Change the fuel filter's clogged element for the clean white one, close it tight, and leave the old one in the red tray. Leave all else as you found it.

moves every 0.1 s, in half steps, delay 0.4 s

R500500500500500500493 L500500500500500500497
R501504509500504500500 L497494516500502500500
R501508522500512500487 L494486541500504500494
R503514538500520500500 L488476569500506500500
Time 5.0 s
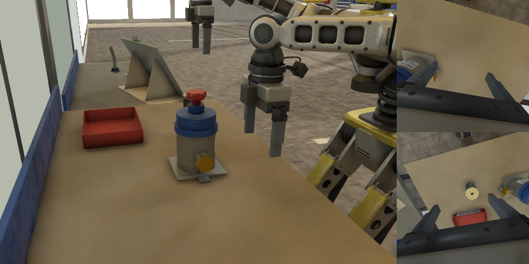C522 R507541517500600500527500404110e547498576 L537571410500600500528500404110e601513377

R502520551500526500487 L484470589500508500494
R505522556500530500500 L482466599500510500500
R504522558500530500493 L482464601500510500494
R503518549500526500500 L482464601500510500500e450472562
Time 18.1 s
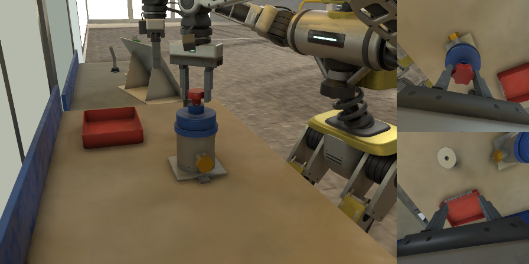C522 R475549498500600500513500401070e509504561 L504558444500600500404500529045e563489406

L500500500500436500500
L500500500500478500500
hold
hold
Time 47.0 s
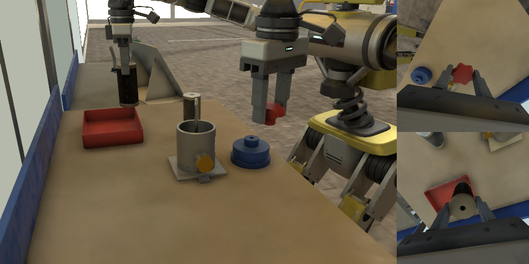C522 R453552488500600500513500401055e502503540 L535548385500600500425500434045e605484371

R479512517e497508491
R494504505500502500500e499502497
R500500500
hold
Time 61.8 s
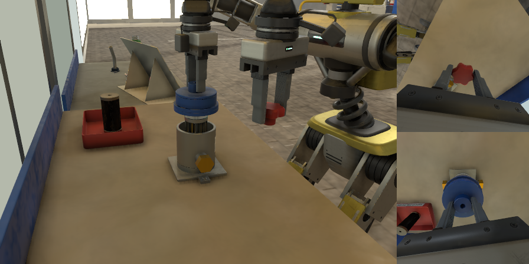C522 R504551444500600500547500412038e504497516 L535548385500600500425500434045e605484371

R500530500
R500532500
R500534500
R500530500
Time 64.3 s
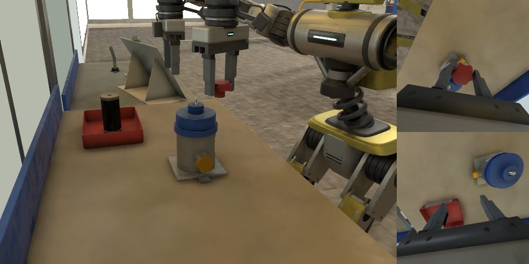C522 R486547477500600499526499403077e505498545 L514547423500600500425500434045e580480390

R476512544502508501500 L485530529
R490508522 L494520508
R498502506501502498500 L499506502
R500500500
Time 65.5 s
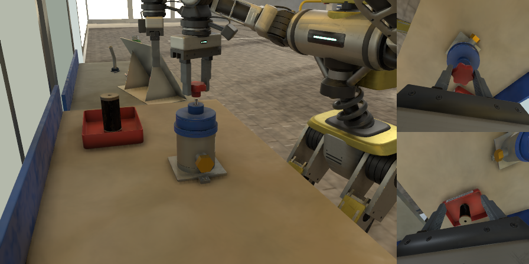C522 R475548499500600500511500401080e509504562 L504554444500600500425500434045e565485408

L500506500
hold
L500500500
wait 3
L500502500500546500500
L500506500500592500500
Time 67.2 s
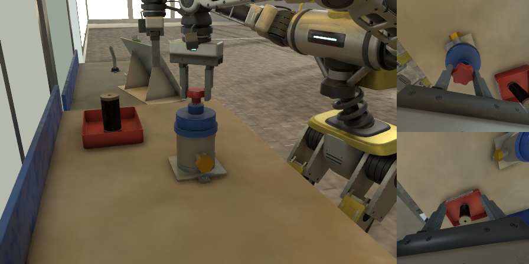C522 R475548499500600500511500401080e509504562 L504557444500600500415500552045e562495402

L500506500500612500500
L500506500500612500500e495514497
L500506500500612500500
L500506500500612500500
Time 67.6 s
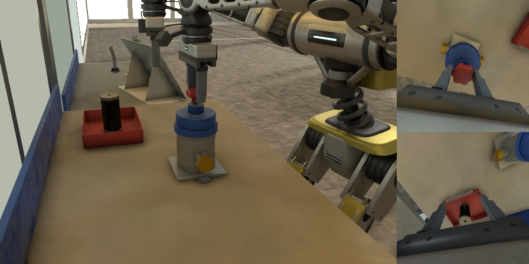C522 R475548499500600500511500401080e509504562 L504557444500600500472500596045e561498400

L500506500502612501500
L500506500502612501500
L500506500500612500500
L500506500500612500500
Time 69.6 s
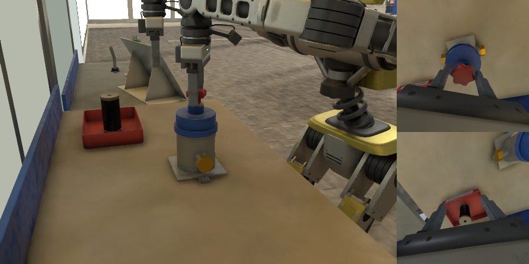C522 R475548499500600500511500401080e509504562 L504558444500600500502500400056e559510397

L500498500500390500500
L500500500500388500500
L500500500500388500500
L500500500500390500500
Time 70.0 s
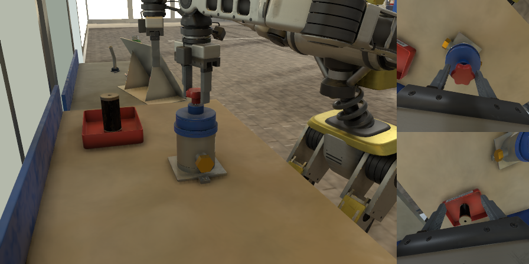C522 R475548499500600500511500401080e509504562 L504558444500600501569500427056e559508398

L500500500500390500500
L500500500500388500500
L500500500500388500500e504482505
L499498502500390500500
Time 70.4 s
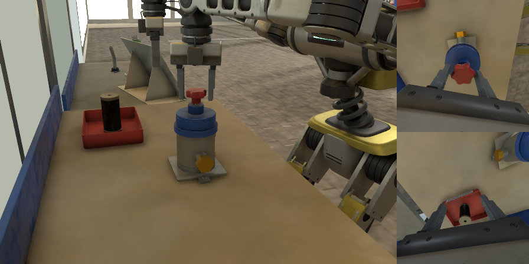C522 R475548499500600500511500401080e509504562 L504558444500600500600500502056e559505398

L500500500500390500500
L500500500500390500500
L500500500502390501500
L500500500500388500500e506478509
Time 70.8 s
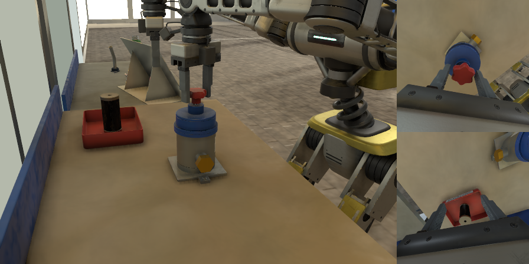C522 R475548499500600500511500401080e509504562 L504558444500600500557500582056e560501399

L500500500500388500500
L502500501500390500500
L502500501501390498500
L500500500501388498500
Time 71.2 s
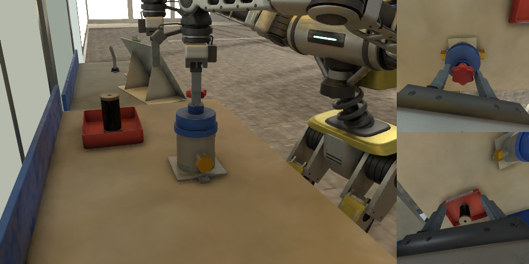C522 R475548499500600500511500401080e509504562 L504558444500600500488500599056e561499400

L498500499500388500500
L500500500500390500500
L502500501500390500500
L500500500500390500500
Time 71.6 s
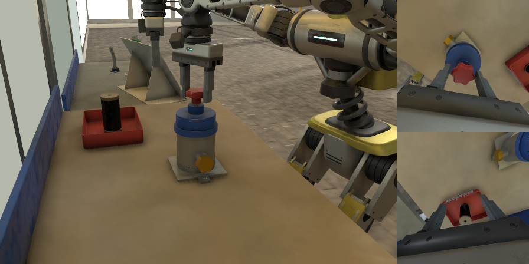C522 R475548499500600500511500401080e509504562 L504557444500600500418500557056e562495402

L500500500500396500500e505476521
L500500500500436500500
L500500500500478500500
hold
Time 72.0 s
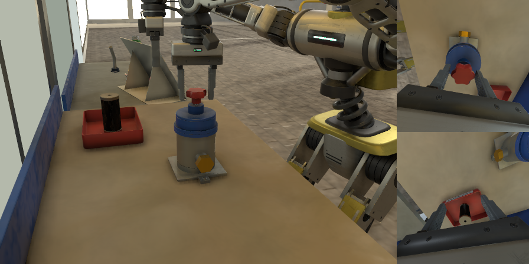C522 R475548499500600500511500401080e509504562 L504557444500600500405500467056e564489405

hold
L500500500500546500481
L500500500500594500500
L500500500500610500500
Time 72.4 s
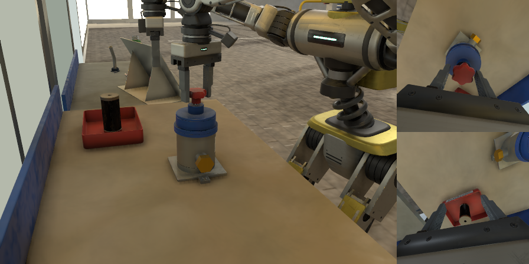C522 R475548499500600500511500401080e509504562 L504557444499600500425500434056e564487407

L500500500500610500500
L500500500500612500500
L500500500500612500500
L500500500500610500490
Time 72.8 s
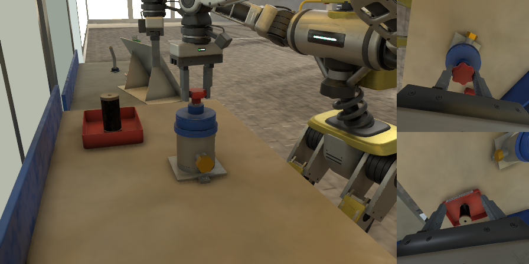C522 R475548499500600500511500401080e509504562 L504558444500600500407500463044e563489405

L500500500500610500500
L500500500499612502500
L500500500499612502500
L500500500499610502500e495512497
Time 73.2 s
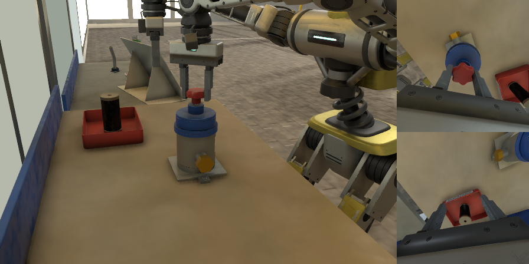C522 R475548499500600500511500401080e509504562 L504558444500600501415500553044e562495402

L500500500499610502500
L500500500499612502500
L500500500502612501500
L500500500502612501500
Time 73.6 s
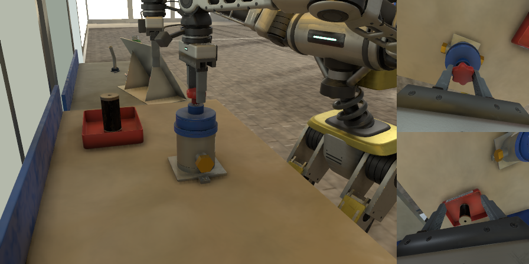C522 R475548499500600500511500401080e509504562 L504558444500600500472500596044e561499400

L499500502501612503500
L499500502502610501500
L499500502502610501500
L499500502502612501500
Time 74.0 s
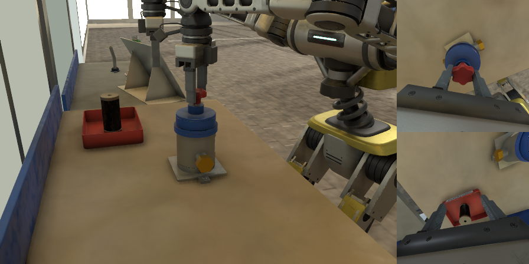C522 R475548499500600500511500401080e509504562 L504558444500600500553500585044e560502399

L500500500502612501500e499504497
L500500500502610501500
L500500500502610501500
L500500500502612501500
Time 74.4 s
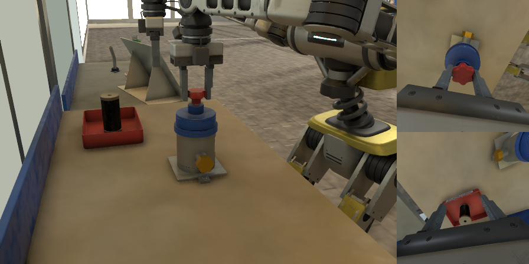C522 R475548499500600500511500401080e509504562 L504558444500600500600500508044e559506398

L500500500502612501500
L500500500500612500500
L500500500500596500512
L500500500500518500500
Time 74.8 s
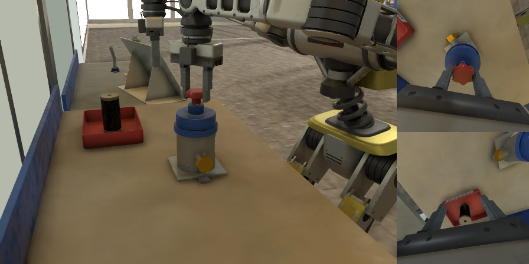C522 R475548499500600500511500401080e509504562 L504558444500600500579500439044e559507398

L500500500502434501500
L500500500502396501500
L500500500501390498500
L500500500501388498500
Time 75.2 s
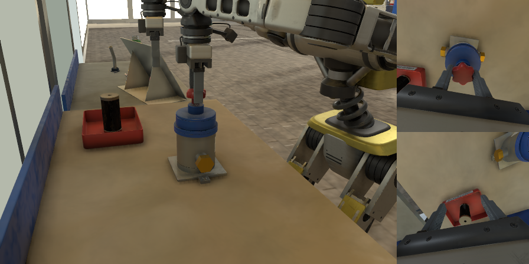C522 R475548499500600500511500401080e509504562 L504558444500600500512500401044e558510398

L502500501500388500500e504482501
L502498501500390500500
L500498500500390500500
L498502499500388500500
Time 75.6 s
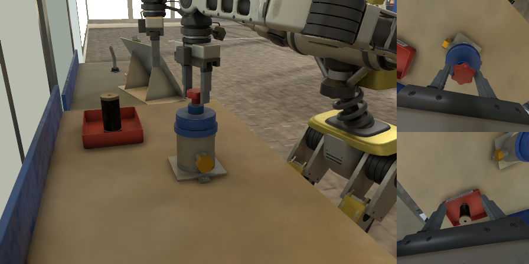C522 R475548499500600500511500401080e509504562 L504558444500600500576500434056e559508398

L500500500500388500500
L500500500500390500500
L500500500500390500500
L500500500500388500500
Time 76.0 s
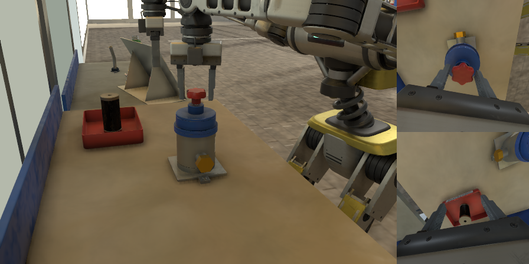C522 R475548499500600500511500401080e509504562 L504558444500600500600500502056e559505398

L500500500500388500500e505478506
L502500501500390500500
L500498500500390500500
L500500500500390500500
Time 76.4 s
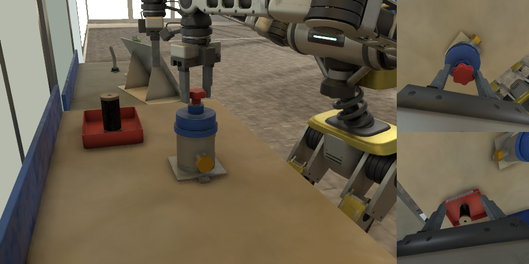C522 R475548499500600500511500401080e509504562 L504558444500600500565500576056e560503399

L500500500500390500500
L500500500500388500500
L500500500500388500500
L500500500500390500500
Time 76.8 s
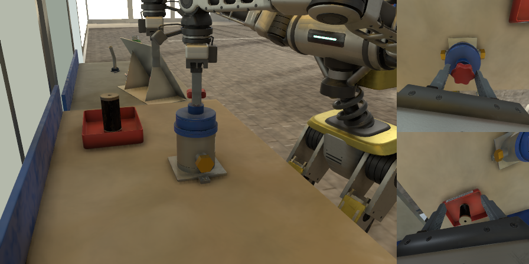C522 R475548499500600500511500401080e509504562 L504558444500600500477500597056e561498400

L500500500500390500500e507476515
L500500500500388500500
L500500500500390500500
L500500500501390498500
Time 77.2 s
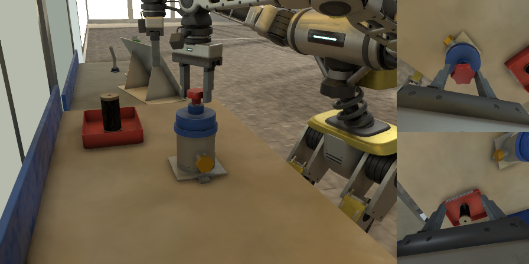C522 R475548499500600500511500401080e509504562 L504558444500600500412500548056e562494402

L500500500501404498481
L500500500500482500500
L500500500500566500500
L500500500500604500500
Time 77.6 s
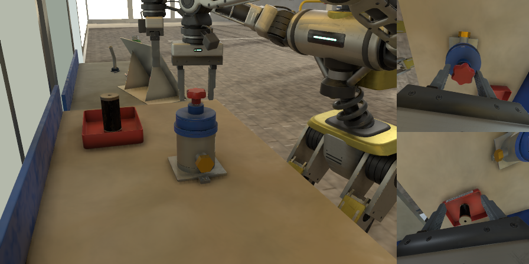C522 R475548499500600500511500401080e509504562 L504558444500600500405500468056e563489405

L500500500499610502500
L500500500502610501500
L500500500502612501500
L500500500500612500500
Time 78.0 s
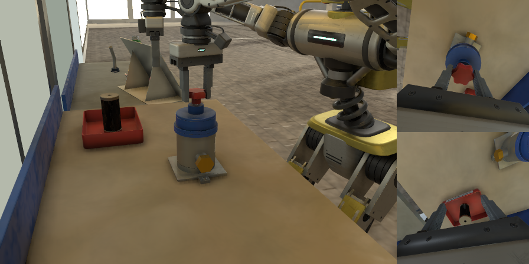C522 R475548499500600500511500401080e509504562 L504558444500600500404500472045e563491404

L500500500500612500500
L500500500502610501500
L500500500502610501500e498512492
L500500500502612501500
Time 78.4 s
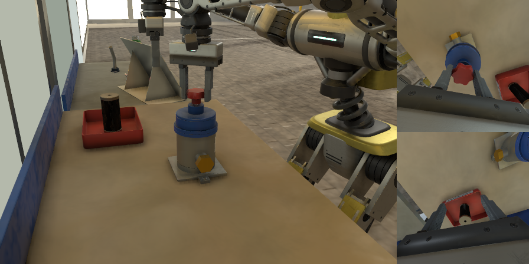C522 R475548499500600500511500401080e509504562 L504558444500600500415500553045e561496402

L500500500502612501500
L500500500502610501500
L500500500502610501500
L500500500502612501500
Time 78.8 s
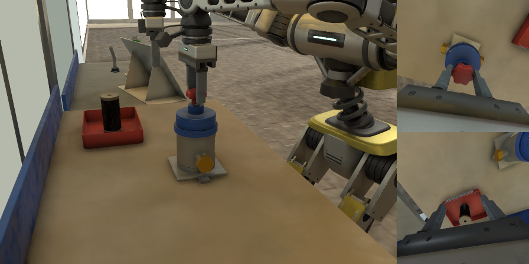C522 R475548499500600500511500401080e509504562 L504558444500600500482500598045e561499400

L500500500500612500500
L500500500500610500500
L500500500500610500500
L500500500500612500500
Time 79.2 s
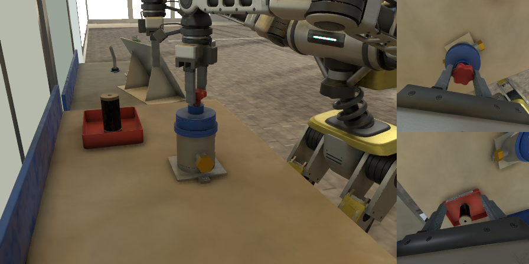C522 R475548499500600500511500401080e509504562 L504558444500600500561500579045e560503399

L500500500500612500500
L500500500500612500500
L500500500500612500500e498506499
L500500500500610500500
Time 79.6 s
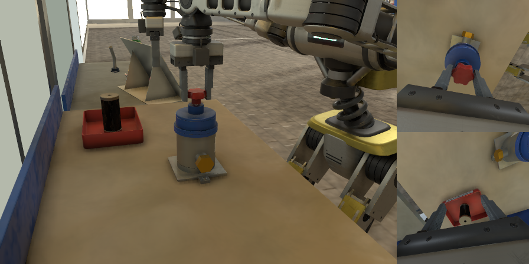C522 R475548499500600500511500401080e509504562 L504558444500600500598500518045e559506398

L500500500500610500500
L500500500500612500500
L500500500500604500500
L500500500500564500500
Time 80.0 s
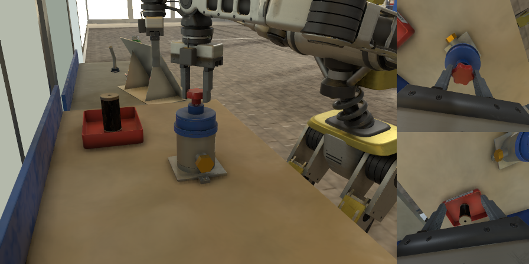C522 R475548499500600500511500401080e509504562 L504558444500600500579500439045e559508397

L500500500500524500500
hold
hold
L500500500500452500510
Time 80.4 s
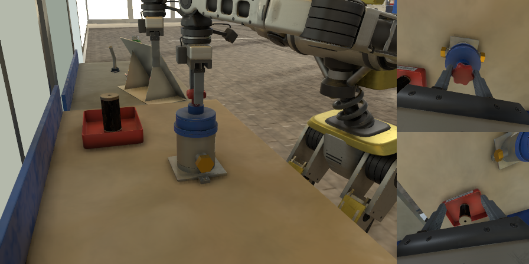C522 R475548499500600500511500401080e509504562 L504558444500600500510500400045e558510397

L500500500500406500500
L500500500500390500500
L500498500500390500500e503484502
L500498500500390500500
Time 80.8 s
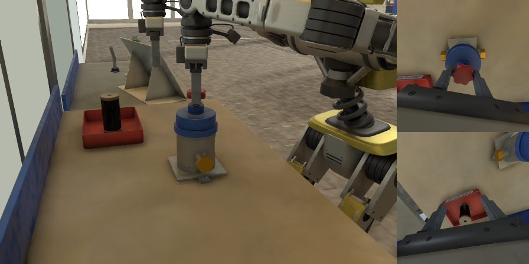C522 R475548499500600500511500401080e509504562 L504558444500600500499500400045e558511397

L500500500500388500500
L500500500500388500500
L500500500502390501500
L500500500502390501500
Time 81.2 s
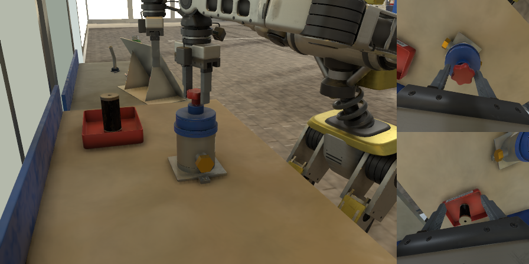C522 R475548499500600500511500401080e509504562 L504558444500600500576500435055e559508398

L500500500500388500500
L500500500501388498500e503480507
L500500500501390498500
L500500500500390500500
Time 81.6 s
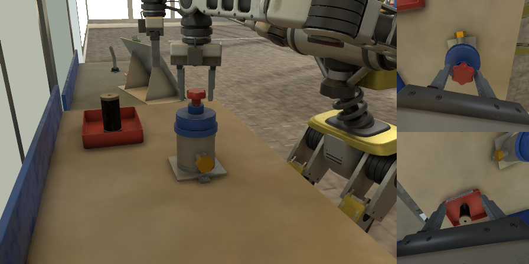C522 R475548499500600500511500401080e509504562 L504558444500600500599500512055e560506398

L500500500500390500500
L500500500500390500500
L499500502500388500500
L502500501500388500500
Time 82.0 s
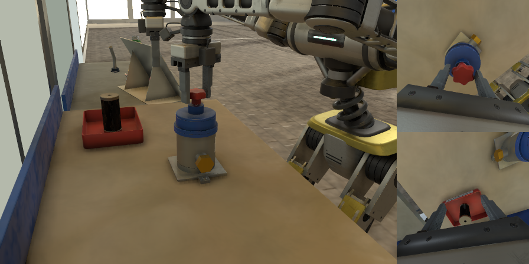C522 R475548499500600500511500401080e509504562 L504558444500600500565500576055e560503399

L500500500500390500500
L500500500500390500500
L500500500500388500500
L500500500500388500500e506476512
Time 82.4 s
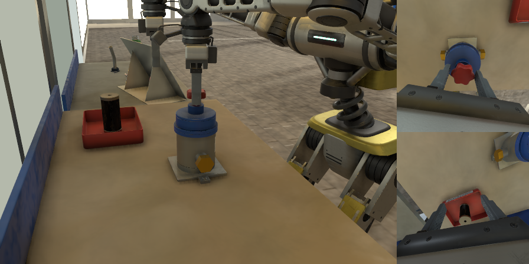C522 R475548499500600500511500401080e509504562 L504558444500600500488500599055e561500400

L500500500501390498500
L500500500501390498500
L500500500500390500500
L500500500500390500500
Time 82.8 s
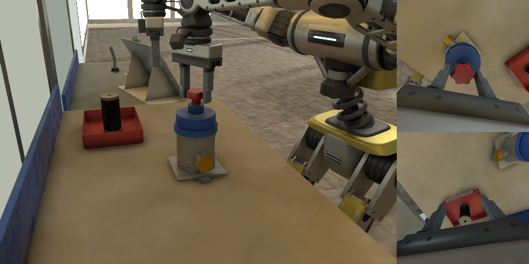C522 R475548499500600500511500401080e509504562 L504558444500600500418500557055e562496401

L500500500500404500481
L500500500500482500500
L500500500500564500500
L500500500500604500500
